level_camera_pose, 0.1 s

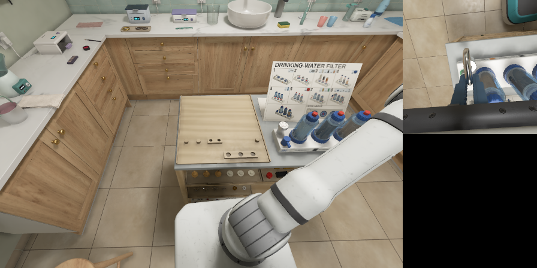R 726 481 408, -1 100 0, -100 -1 -2, 9. Base. Camera 703, 0 79 61, 100 0 0
R682620352499600500400499498009 B500500500

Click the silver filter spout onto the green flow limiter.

R687622363500600500400500498000
